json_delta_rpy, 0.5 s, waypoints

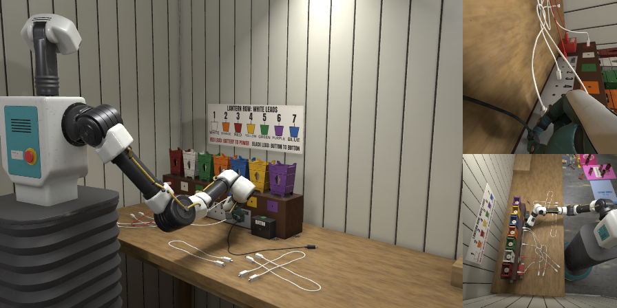R 579 -342 46, 65 -13 -75, 20 98 0, 0, tips 17 36 123, 18 56 125, 7 45 62, -10 43 55, -22 42 51. Base. Camera -829 -1026 530, 88 45 -14, 46 -89 0

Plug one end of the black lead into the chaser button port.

{"arm": {"position": {"x": 10.6, "y": -4.2, "z": 1.5}, "rotation": {"roll": -0.1, "pitch": -0.3, "yaw": -0.1}, "thumb": {"thumb_x": 1.4, "thumb_y": 22.6, "thumb_z": -8.9}, "index": {"index_x": 2.6, "index_y": -22.8, "index_z": -11.0}, "middle": {"middle_x": 0.0, "middle_y": -0.2, "middle_z": 0.7}, "ring": {"ring_x": -0.5, "ring_y": -0.4, "ring_z": 0.2}, "little": {"little_x": 0.7, "little_y": -0.9, "little_z": 0.7}}, "base": {"forward": 0.0, "left": -0.1, "turn_left": 0.0}}
